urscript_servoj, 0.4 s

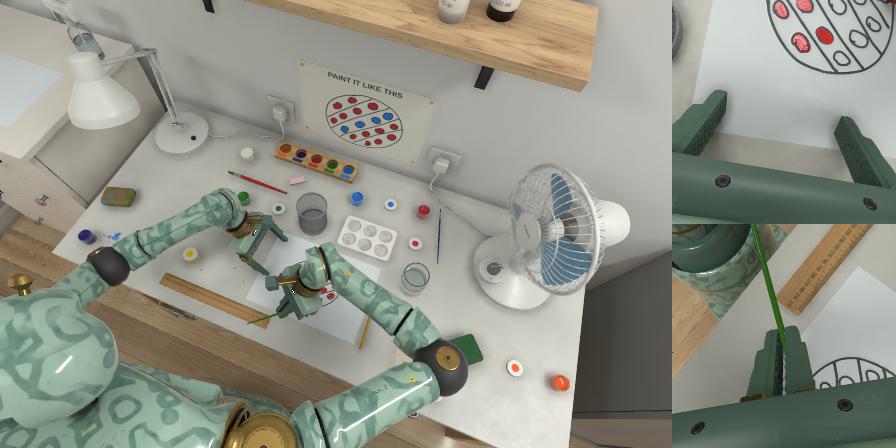R joints 93 58 -89 121 -96 87 -99, 386 -160 806, -35 41 -84, 75 66 0, 5. L joints 70 5 -56 78 100 -99 -14, 536 -87 766, -11 -54 -84, -98 20 0, 96. Torso joints 180. Base. Camera 192 -323 1700, 45 9 -89, 22 -98 1
servoj([1.6153, 1.0054, -1.5456, 2.1072, -1.6682, 1.5258, -1.7305]) # right
rq_move(244) # right
servoj([1.2162, 0.0891, -0.9832, 1.3648, 1.7468, -1.7213, -0.2513]) # left
rq_move(33) # left
set_torso([0.180])
set_base([0.000, 0.000, 0.0000])

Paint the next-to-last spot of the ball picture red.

servoj([1.6185, 1.0055, -1.5450, 2.0964, -1.6645, 1.5330, -1.7439]) # right
rq_move(254) # right
servoj([1.2125, 0.0866, -0.9872, 1.3557, 1.7386, -1.7201, -0.2562]) # left
set_base([0.000, 0.000, -0.0003])
